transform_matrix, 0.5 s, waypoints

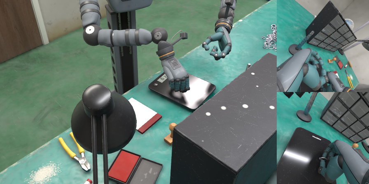R 558 0 799, 5 1 -100, 98 17 5, 0, tips 17 36 106, 18 58 108, 6 44 71, -10 40 66, -21 39 59. L 555 108 938, 18 -97 -19, -95 -22 22, 4, tips 17 -33 107, 18 -62 108, 6 -44 74, -10 -40 66, -21 -39 59. Camera 1328 -457 1581, -70 26 -66, 38 92 -3
right matrix: -0.174 0.984 0.050 0.558 0.985 0.174 0.008 0.000 -0.001 0.050 -0.999 0.799; gripper: 0.000; thumb: 0.017 0.036 0.106; index: 0.018 0.058 0.108; middle: 0.006 0.044 0.071; ring: -0.010 0.040 0.066; little: -0.021 0.039 0.059
left matrix: 0.259 -0.949 0.179 0.555 -0.140 -0.220 -0.965 0.108 0.956 0.225 -0.190 0.938; gripper: 0.004; thumb: 0.017 -0.033 0.107; index: 0.018 -0.062 0.108; middle: 0.006 -0.044 0.074; ring: -0.010 -0.040 0.066; little: -0.021 -0.039 0.059

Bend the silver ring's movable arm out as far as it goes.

right matrix: -0.174 0.984 0.050 0.559 0.985 0.174 0.008 0.000 -0.001 0.050 -0.999 0.811; middle: 0.006 0.044 0.074
left matrix: 0.258 -0.949 0.179 0.555 -0.140 -0.220 -0.965 0.108 0.956 0.224 -0.190 0.938; gripper: 0.005; thumb: 0.017 -0.033 0.106; index: 0.018 -0.061 0.108; middle: 0.006 -0.044 0.075
